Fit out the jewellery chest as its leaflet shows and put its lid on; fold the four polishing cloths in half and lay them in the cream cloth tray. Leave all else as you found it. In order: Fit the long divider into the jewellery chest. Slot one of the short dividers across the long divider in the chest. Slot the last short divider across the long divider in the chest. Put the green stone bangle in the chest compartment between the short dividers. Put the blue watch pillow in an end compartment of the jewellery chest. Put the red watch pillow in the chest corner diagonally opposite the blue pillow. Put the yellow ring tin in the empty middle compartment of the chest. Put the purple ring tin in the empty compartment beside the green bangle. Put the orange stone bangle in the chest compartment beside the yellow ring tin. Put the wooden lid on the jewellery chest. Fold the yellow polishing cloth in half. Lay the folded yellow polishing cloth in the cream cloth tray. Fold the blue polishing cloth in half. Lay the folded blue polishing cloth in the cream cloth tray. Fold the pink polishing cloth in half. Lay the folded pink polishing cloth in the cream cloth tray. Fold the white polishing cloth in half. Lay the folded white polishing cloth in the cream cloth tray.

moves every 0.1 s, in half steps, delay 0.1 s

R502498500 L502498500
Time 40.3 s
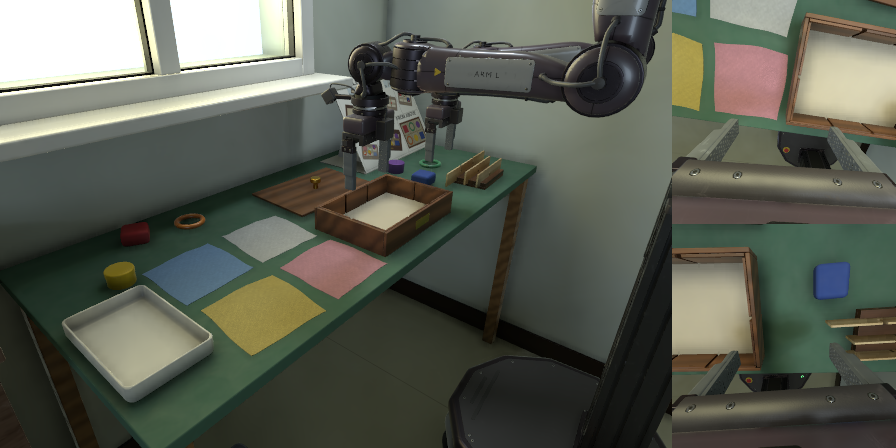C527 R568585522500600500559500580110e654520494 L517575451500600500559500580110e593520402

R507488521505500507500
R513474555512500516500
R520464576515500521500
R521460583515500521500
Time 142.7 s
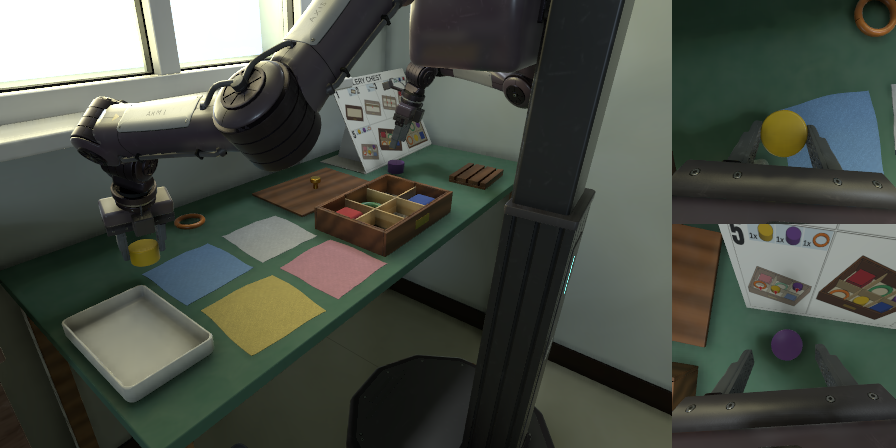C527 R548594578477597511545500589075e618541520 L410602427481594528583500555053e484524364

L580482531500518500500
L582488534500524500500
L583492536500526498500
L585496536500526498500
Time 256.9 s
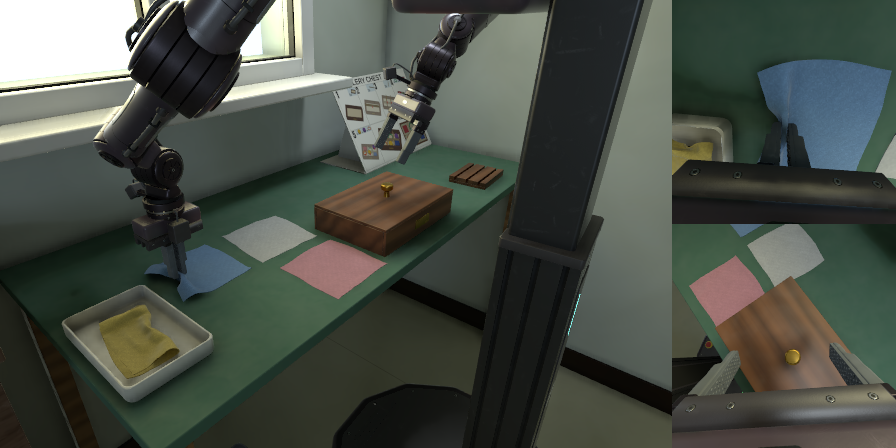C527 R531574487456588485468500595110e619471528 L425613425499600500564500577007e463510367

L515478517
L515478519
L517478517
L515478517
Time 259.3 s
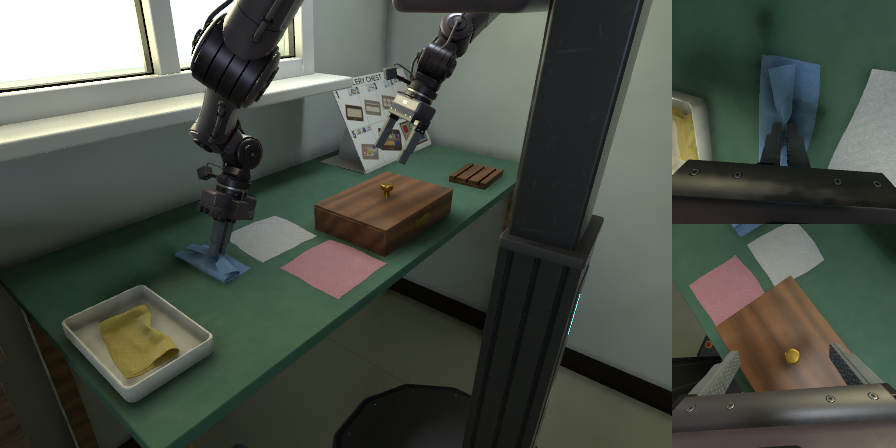C527 R531574487456588485468500595110e619471528 L439613442473591467557542570007e470513394

hold
hold
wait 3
L499500496
hold
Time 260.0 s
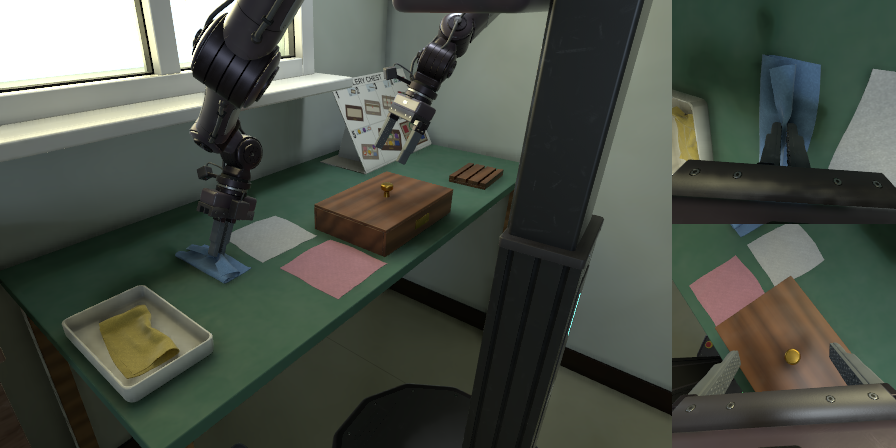C527 R531574487456588485468500595110e619471528 L439613442473590467557543570007e470513394

L501498496
hold
L500498498500500500513
L500498498
L502496500
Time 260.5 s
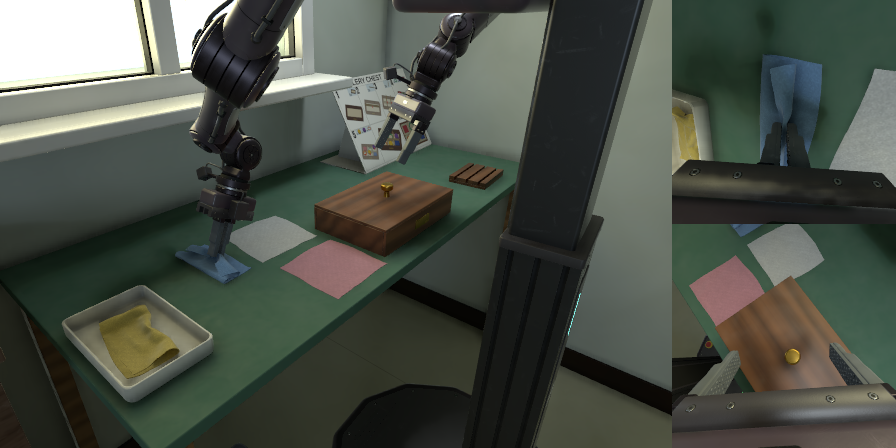C527 R531574487456588485468500595110e619471528 L439613441473590467557543570007e470513394

L502494500
L502496498
L502496498
L504496501
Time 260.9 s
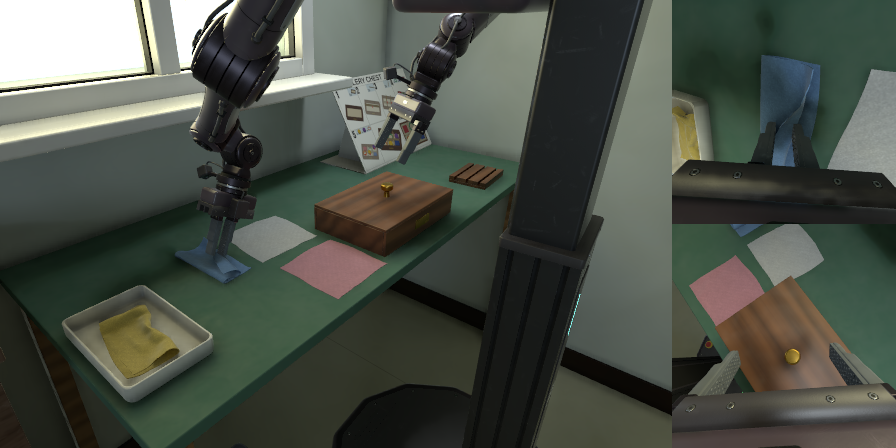C527 R531574487456588485468500595110e619471528 L439612442473590467557543570020e470513394

L507494505
L511492508
L512488512
L514484514
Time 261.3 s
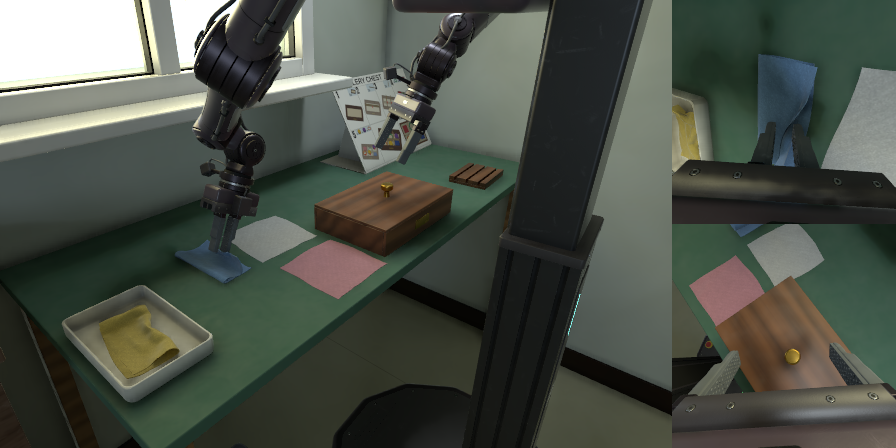C527 R531574487456588485468500595110e619471528 L441611444473590467557543570020e470514395

L514480514507500495500
L514478512514500490500
L509474508518500487500
L506470503519500483500e483498467
